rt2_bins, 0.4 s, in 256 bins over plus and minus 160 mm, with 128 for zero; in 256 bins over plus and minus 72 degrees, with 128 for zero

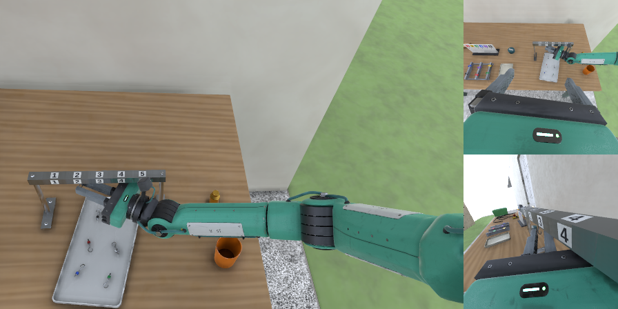R 775 -246 121, 96 25 9, 25 -97 1, 14. L 566 88 459, 49 -60 -63, -83 -54 -14, 110. Camera 327 65 902, 21 -61 -77, -85 -50 16

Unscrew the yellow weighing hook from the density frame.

0 129 132 129 128 127 99 255 128 127 128 128 128 128 0
